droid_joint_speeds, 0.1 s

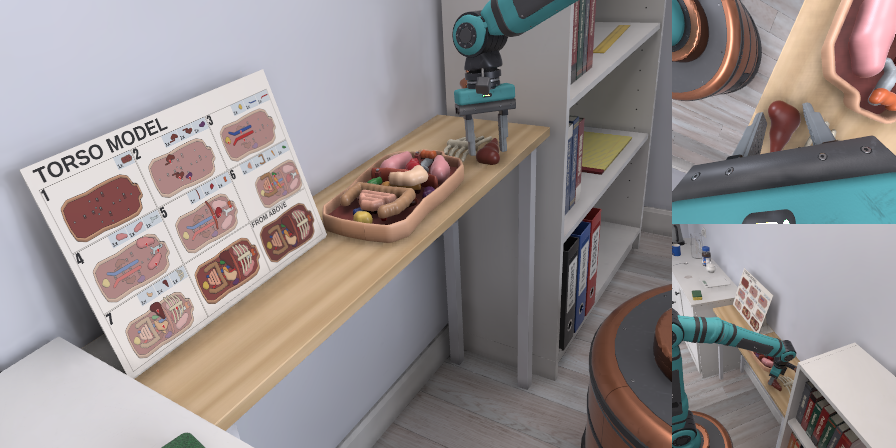R joints 29 -3 123 9 69 40, 501 -203 783, -6 19 -98, 95 30 0, 52. Camera 411 1032 1292, 29 -83 -47, -96 -26 -13

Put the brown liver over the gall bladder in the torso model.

[0.00, 0.02, 0.04, 0.01, -0.05, 0.00, 0.53]
